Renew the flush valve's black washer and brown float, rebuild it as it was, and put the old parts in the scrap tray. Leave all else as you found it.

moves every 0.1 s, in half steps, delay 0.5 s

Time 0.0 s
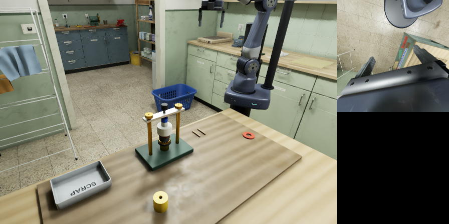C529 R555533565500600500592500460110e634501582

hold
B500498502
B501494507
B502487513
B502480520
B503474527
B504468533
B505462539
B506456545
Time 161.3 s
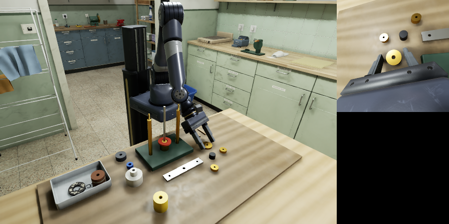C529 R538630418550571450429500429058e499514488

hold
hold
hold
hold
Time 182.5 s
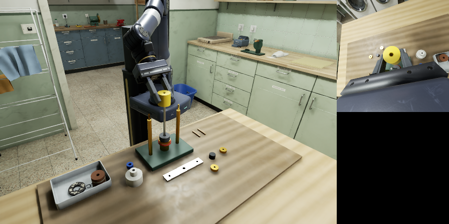C529 R494571403542570442419500441039e484503516

R500500500500502500500
hold
hold
hold
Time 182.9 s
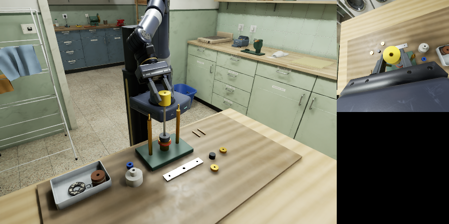C529 R494575408541571442418500442039e485502519

hold
hold
R501500497
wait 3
R499506503
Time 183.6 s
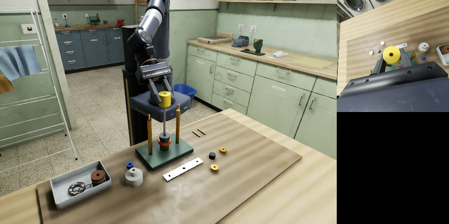C529 R494575408541571442418500443039e485502519

R499514503
R498518501
R500516500
R500508500
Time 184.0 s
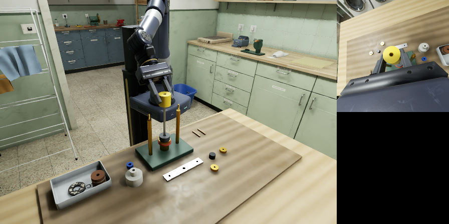C529 R494575408541571442418500443039e485502519

hold
hold
R500514500
R500528500
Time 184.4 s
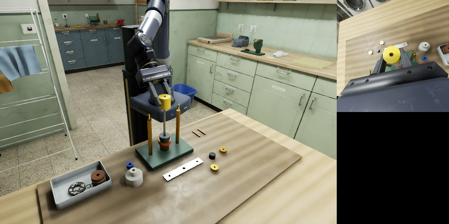C529 R494578408541571442418500443039e485502518

R500548500
R501562502
R501574502
R500578500
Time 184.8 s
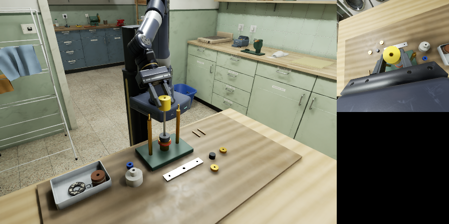C529 R494580408541571442418500443039e484502517

R500568500
R501556502
R501542502
R498526501
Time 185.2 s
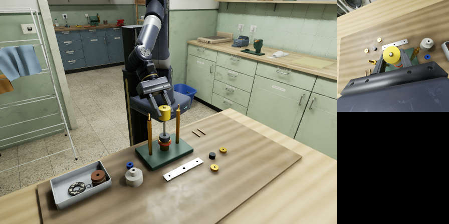C529 R494593408541570442418500443039e483504511

R498514501
R500506500500500500517
hold
hold
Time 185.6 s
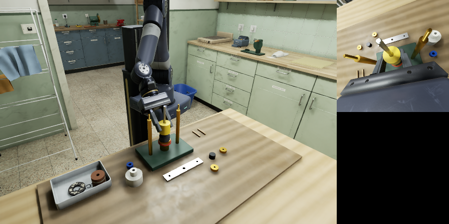C529 R494605408541571442418500443039e482506503

hold
hold
hold
R490496515
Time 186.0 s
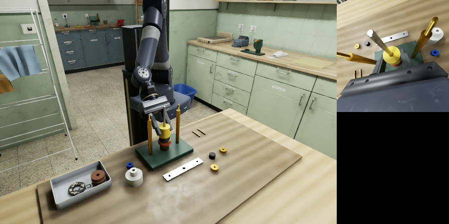C529 R494608408541571442418500443049e482507501

R477494532
R462492543
R451492542500500500482
R442492520
R435494491
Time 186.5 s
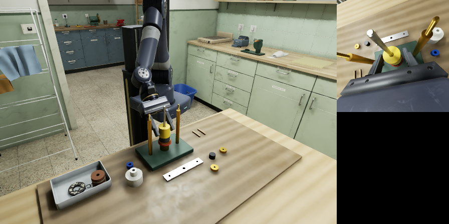C529 R494608408541571442418500443056e481507502

R426498464
R422498446
R430498427
R447498415
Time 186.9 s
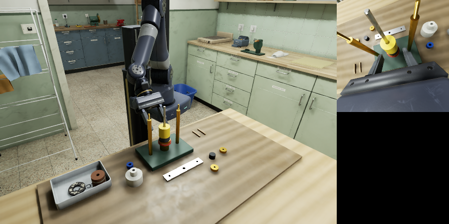C529 R485606416541570442418500443047e479505508

R474498407
R500498401
R522498402
R532500408498500501500
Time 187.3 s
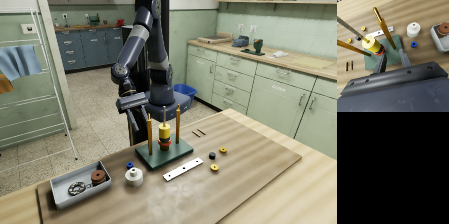C529 R469605407541571442418500443038e471510498

R530508427
R521516449
R513524474
R506528490
